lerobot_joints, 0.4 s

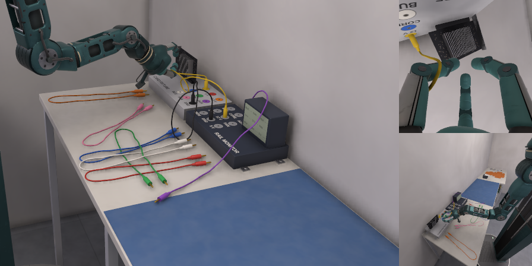R joints 6 2 96 -12 -53 -39, 599 -26 137, 93 23 -27, 6 65 75, 22, tips 0 -20 152, 17 10 152, -17 10 153. Torso joints 779. Base. Camera -589 -1072 677, 71 54 -45, 63 -77 6
{"j1.pos": 6.1, "j2.pos": 1.7, "j3.pos": 96.4, "j4.pos": -12.1, "j5.pos": -53.3, "j6.pos": -39.2, "grip.pos": 15, "thumb_x.pos": 0.0, "thumb_y.pos": -19.7, "thumb_z.pos": 152.4, "index_x.pos": 17.0, "index_y.pos": 9.8, "index_z.pos": 152.5, "middle_x.pos": -16.6, "middle_y.pos": 9.6, "middle_z.pos": 152.8, "t1.pos": 778.9, "forward.pos": 0.0, "left.pos": 0.0, "turn_left.pos": 0.0}

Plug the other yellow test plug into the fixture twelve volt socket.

{"j1.pos": -4.9, "j2.pos": -7.0, "j3.pos": 103.5, "j4.pos": -6.8, "j5.pos": -54.7, "j6.pos": 4.7, "grip.pos": 4, "thumb_x.pos": 0.0, "thumb_y.pos": -10.9, "thumb_z.pos": 152.7, "index_x.pos": 9.3, "index_y.pos": 5.3, "index_z.pos": 152.6, "middle_x.pos": -8.3, "middle_y.pos": 4.7, "middle_z.pos": 152.9, "t1.pos": 779.0, "forward.pos": 0.0, "left.pos": 0.0, "turn_left.pos": 0.0}
